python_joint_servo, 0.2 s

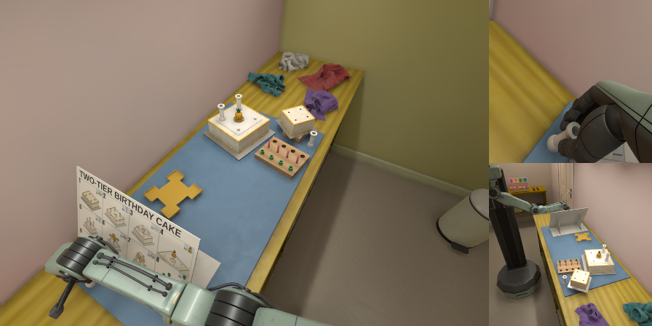R joints -99 51 44 1 -55 -1, -73 800 70, -1 4 -100, -18 98 5, 12, tips 20 37 149, 31 68 150, 8 68 150, -13 48 79. Torso joints 618. Base. Camera -13 293 790, 57 33 -75, 49 -87 -1
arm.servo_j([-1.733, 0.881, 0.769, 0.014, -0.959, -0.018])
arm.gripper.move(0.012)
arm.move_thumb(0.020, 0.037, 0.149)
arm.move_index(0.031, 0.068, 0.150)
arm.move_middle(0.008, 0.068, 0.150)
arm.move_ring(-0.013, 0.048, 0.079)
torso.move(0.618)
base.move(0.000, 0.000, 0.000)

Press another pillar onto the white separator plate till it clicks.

arm.gripper.move(0.000)
arm.move_thumb(0.022, 0.061, 0.142)
arm.move_index(0.029, 0.055, 0.146)
arm.move_middle(0.007, 0.059, 0.146)
arm.move_ring(-0.013, 0.048, 0.075)
